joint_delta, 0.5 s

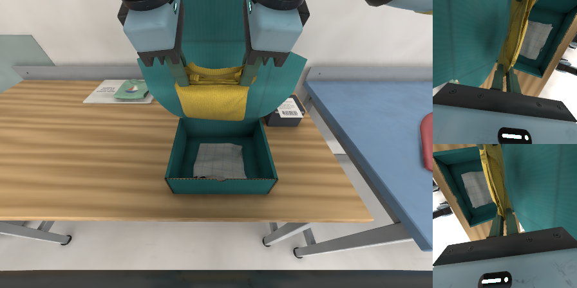R joints 147 24 -79 102 97 -97 -12, 500 -56 269, 34 8 -94, 94 0 34, 8. L joints 154 26 -88 102 103 -89 -14, 503 64 267, 33 -10 -94, -94 -1 -33, 8. Torso joints 305. Base. Head 0 50. Camera 222 0 401, 64 0 -77, 0 -100 0

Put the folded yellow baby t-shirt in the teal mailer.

R473516488513472518491496 L474488487497471520504497 B500500500
